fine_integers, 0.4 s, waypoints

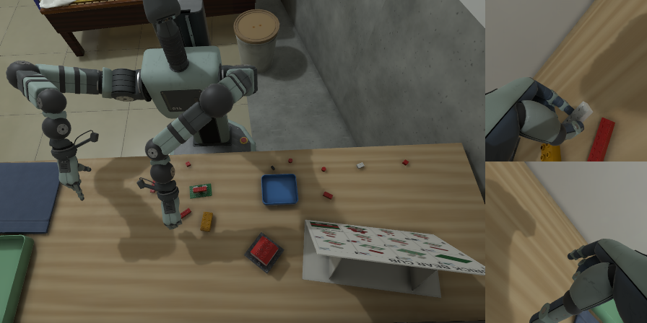R 444 -301 160, 4 0 -100, 100 0 4, 61, tips 13 -11 103, 13 89 104, 5 37 62, -9 33 55. L 547 -33 54, 5 1 -100, -99 -12 -5, 4, tips 13 -28 104, 13 -52 105, 6 -37 56, -8 -35 50. Base. Camera 794 234 1037, -42 -3 -91, 2 100 -4
44352,-30146,15962,22001,22017,452,6068,1268,-1061,10321,1303,8879,10392,531,3656,6238,-863,3328,5542,54668,-3319,5372,-23161,20595,-484,390,1272,-2798,10422,1318,-5243,10485,556,-3652,5604,-815,-3480,4980,0,0,0

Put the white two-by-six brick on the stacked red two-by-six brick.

43772,-29776,16379,22015,22013,488,6084,1251,-1032,10330,1376,8897,10428,533,3655,6227,-863,3328,5532,54132,-2989,5713,-23146,20592,-571,93,1273,-3276,10338,1315,-4817,10425,550,-3652,5592,-813,-3483,4972,-7303,4373,45
